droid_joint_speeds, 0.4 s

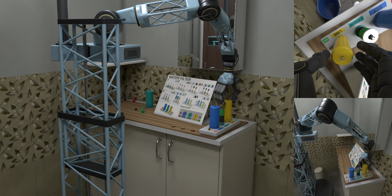R joints 62 77 48 84 -67 52 -135, 689 -406 1032, -1 0 -100, -81 59 1, 65, tips 0 -45 176, 30 42 178, 0 43 178, -30 42 178. Torso joints 854. Base. Camera -1356 -1179 1493, 81 54 -20, 56 -83 0

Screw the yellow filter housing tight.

[0.14, 0.18, 0.30, -0.01, -0.29, 0.24, -0.88, 0.58, 0.000, 0.000, 0.000, 0.000, 0.000, 0.000, 0.000, 0.000, 0.000, 0.000, 0.000, 0.000, 0.000, 0.000, 0.000, 0.000]
